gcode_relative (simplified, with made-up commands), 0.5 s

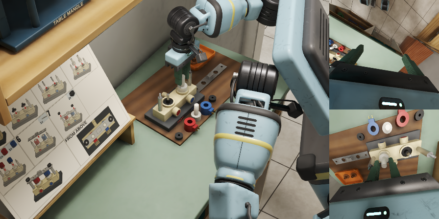R 566 -249 116, -1 0 -100, 40 92 0, 26. L 331 155 301, 0 0 -100, 0 100 0, 110. Base. Camera 320 846 1110, 19 -68 -71, -97 -26 -1

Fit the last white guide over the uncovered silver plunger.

T1 G91 G1 X-3.1 Y3.0 Z23.9
